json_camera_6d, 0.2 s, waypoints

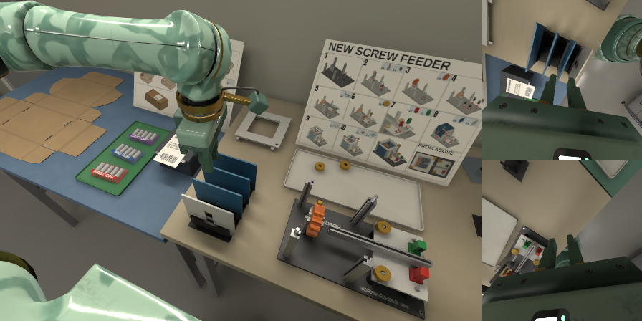R 480 166 288, 0 64 77, 47 68 -57, 22. L -59 0 449, -1 64 77, -22 75 -63, 22. Base. Camera 1383, 0 -65 -76
{"right": {"position": [0.480, 0.166, 0.288], "rotation": [0.884, -0.356, 0.303, 0.468, 0.678, -0.567], "gripper": 0.022}, "left": {"position": [-0.059, 0.000, 0.449], "rotation": [0.976, 0.171, -0.134, -0.217, 0.746, -0.629], "gripper": 0.022}, "base": [0.000, 0.000, 0.000]}

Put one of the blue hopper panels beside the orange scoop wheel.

{"right": {"position": [0.528, 0.180, 0.272], "rotation": [0.952, -0.236, 0.195, 0.306, 0.722, -0.621], "gripper": 0.022}, "left": {"position": [-0.051, 0.029, 0.475], "rotation": [0.927, 0.293, -0.236, -0.376, 0.711, -0.594], "gripper": 0.022}, "base": [0.000, 0.000, 0.000]}
